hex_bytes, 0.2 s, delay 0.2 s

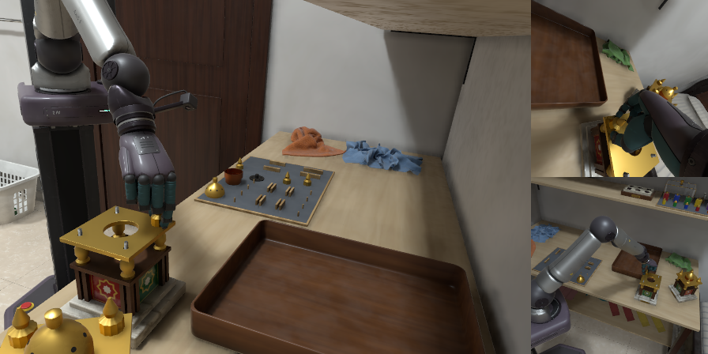R -154 303 561, -1 100 -1, 54 0 -84, 16, tips 13 25 124, 17 68 125, 7 45 70, -10 41 63, -21 40 57. Camera 472, 3 37 93, 100 -8 0

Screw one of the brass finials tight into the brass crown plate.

8028008008008007FFFDC82A8508027E97B97F5800800800800800800800800800
